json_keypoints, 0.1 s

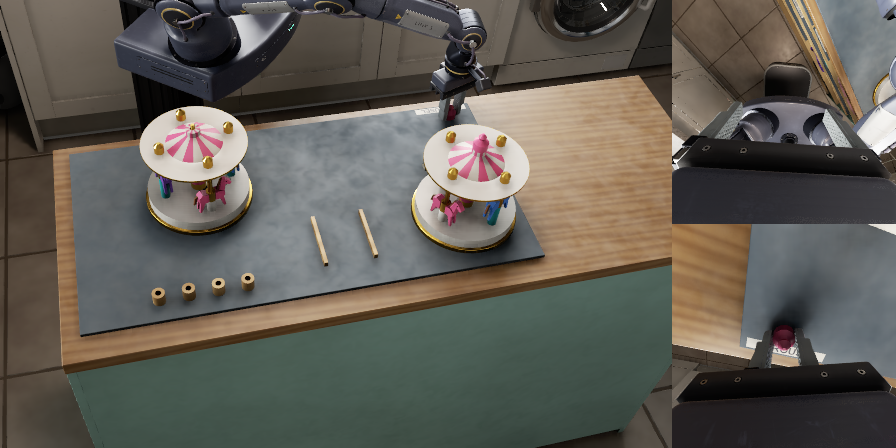R 621 -11 24, 0 0 -100, -52 -85 0, 28. L 304 56 423, 0 0 -100, 0 -100 0, 110. Base. Camera 919 -1418 1276, -24 60 -76, 90 42 6
{"right": {"points": [621.1, -10.5, 144.3, 633.1, 10.0, 24.2, 608.0, -31.4, 24.4]}, "left": {"points": [304.4, 56.0, 542.8, 304.2, -9.0, 422.8, 304.2, 121.0, 422.9]}, "base": [0.0, 0.0, 0.000]}

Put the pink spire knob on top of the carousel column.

{"right": {"points": [620.5, -10.8, 148.4, 625.3, -2.4, 28.4, 614.9, -19.4, 28.5]}, "left": {"points": [304.2, 55.9, 542.9, 304.1, -9.0, 422.8, 304.1, 121.0, 422.9]}}
